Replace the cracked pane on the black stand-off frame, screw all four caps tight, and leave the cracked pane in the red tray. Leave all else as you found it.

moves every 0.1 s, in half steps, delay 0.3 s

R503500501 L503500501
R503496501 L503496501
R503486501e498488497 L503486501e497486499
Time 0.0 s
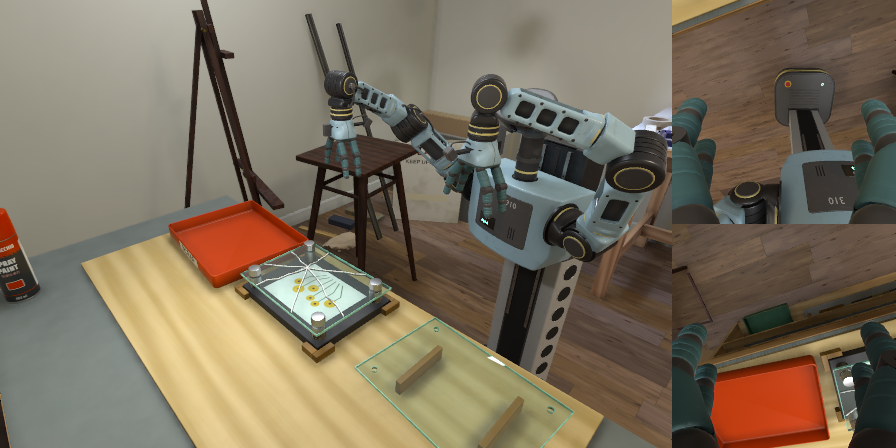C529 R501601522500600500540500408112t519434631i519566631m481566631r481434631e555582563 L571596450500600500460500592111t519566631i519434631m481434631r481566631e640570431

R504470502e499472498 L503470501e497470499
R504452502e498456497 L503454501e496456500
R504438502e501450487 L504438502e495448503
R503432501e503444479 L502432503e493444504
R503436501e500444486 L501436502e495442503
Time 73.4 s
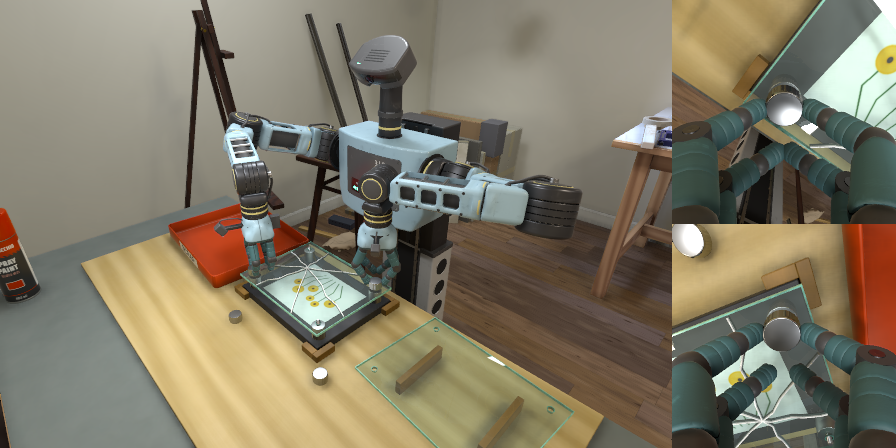C529 R451635450500600500458500591023t519479631i519518631m481509628r481489629e435575525 L518635436500600500401500511022t519519631i519481631m481494626r481506626e587580405

R479498511500346500500m500488494 L482498488501352502500t500482493i500526488m500512493r500488493
R477498508500346500500 L486498485501352502500
R477496501498346501500 L491498482500350500500
R479498497498346501500e498512497 L494498480500352500500e499490503
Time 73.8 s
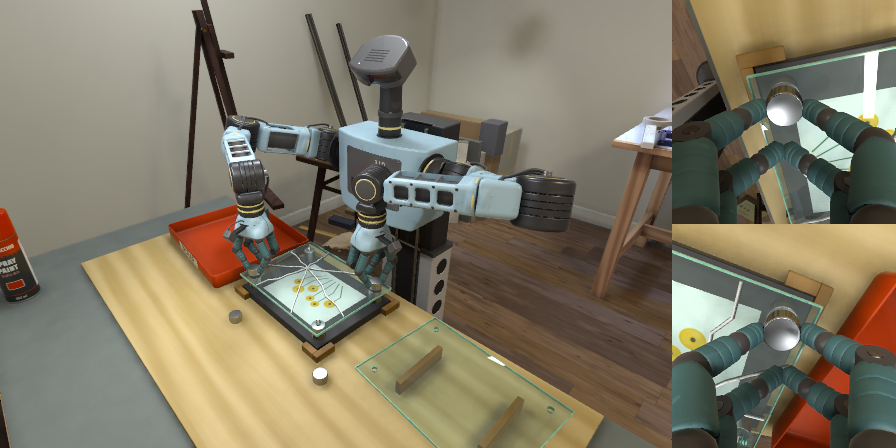C529 R449635452500600500407500537022t519480630i519518631m481504626r481493627e432578527 L514635436500600499419500442021t519519631i519481631m481494627r481506627e585577405

R480496491500344500500 L499498479498350501500
R482496488501344502500 L504496481498352501500
R487496484501344502500 L509496480498352501500
R491498482500352500500 L512496482500358500500e517500504
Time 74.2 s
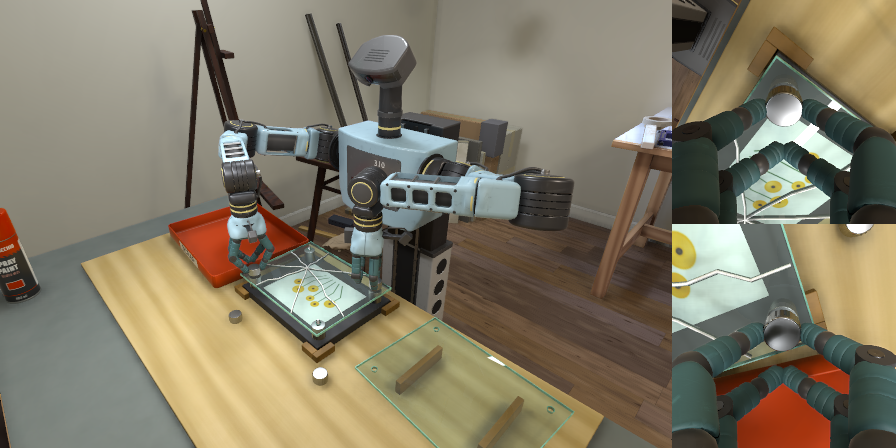C529 R445635452500600500411500454021t519480630i519518631m481505626r481494627e431581528 L512635432500600500488500401021t519519631i519481631m481494627r481505627e584577405

R495496489500392500500 L510494489500396500500
R500494496
R500494500498474501500 L503494501500476500500
hold
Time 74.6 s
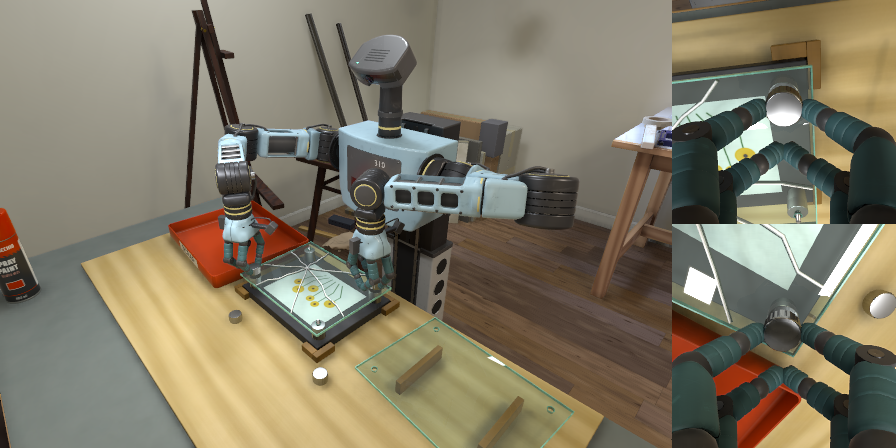C529 R442635449500600500476500403021t519480630i519518631m481505626r481494627e432583526 L514635429500600500564500423021t519519631i519481631m481494627r481505627e586576406

hold
R500498504500500500500
hold
hold
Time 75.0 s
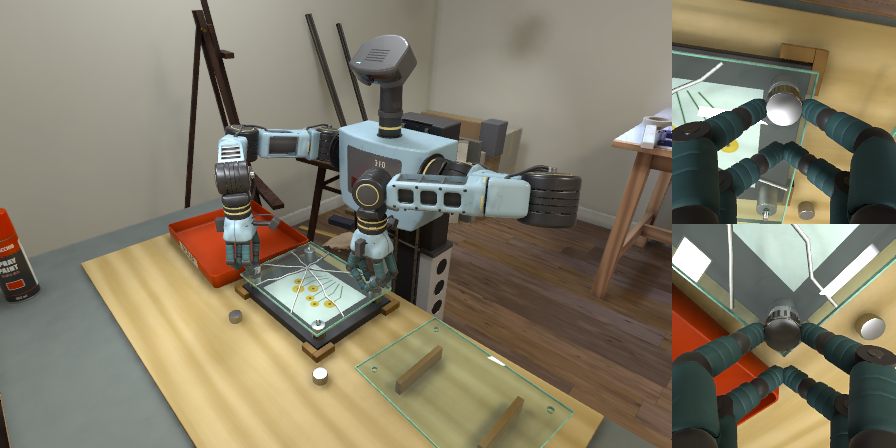C529 R442634448499600500493500400021t519480630i519518631m481505626r481494627e432583525 L514634428500600500576500435021t519519631i519481631m481494627r481505627e587576406

R499486503 L501478502
R499472503500508500500 L493460497
R492460503500544500500 L470454476500502500500
R482458502500584500500 L445464452500504500500
